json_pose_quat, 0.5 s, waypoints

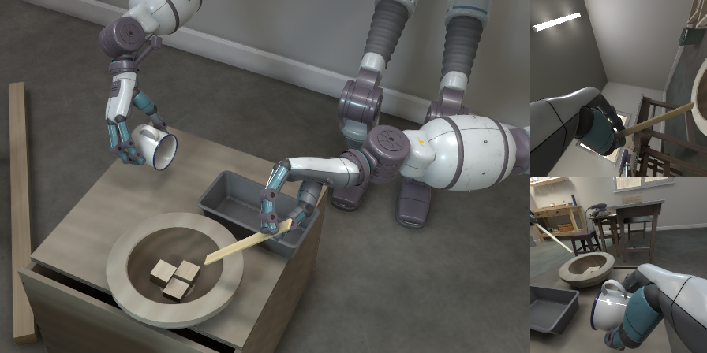R 496 -525 464, 11 59 -80, 98 -20 -1, 74, tips 21 10 153, 30 106 155, 5 104 155. L 778 -150 647, 91 -15 -38, -12 79 -61, 0, tips 21 -47 153, 30 -67 154, 5 -67 154. Camera 1464 14 1483, -68 -18 -71, -31 95 5
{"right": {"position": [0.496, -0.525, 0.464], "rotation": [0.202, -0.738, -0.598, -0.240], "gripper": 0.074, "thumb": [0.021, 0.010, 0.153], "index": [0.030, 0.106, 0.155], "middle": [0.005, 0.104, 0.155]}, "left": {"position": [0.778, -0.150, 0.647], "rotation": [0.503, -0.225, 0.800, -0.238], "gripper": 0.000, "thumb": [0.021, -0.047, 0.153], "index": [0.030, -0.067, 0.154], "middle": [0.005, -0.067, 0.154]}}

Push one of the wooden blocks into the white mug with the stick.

{"right": {"position": [0.583, -0.495, 0.531], "rotation": [0.149, -0.743, -0.628, -0.175], "gripper": 0.060, "thumb": [0.023, 0.039, 0.150], "index": [0.030, 0.087, 0.153], "middle": [0.006, 0.095, 0.153]}, "left": {"rotation": [0.504, -0.227, 0.798, -0.241], "thumb": [0.022, -0.067, 0.145], "index": [0.029, -0.055, 0.149], "middle": [0.006, -0.058, 0.149]}}
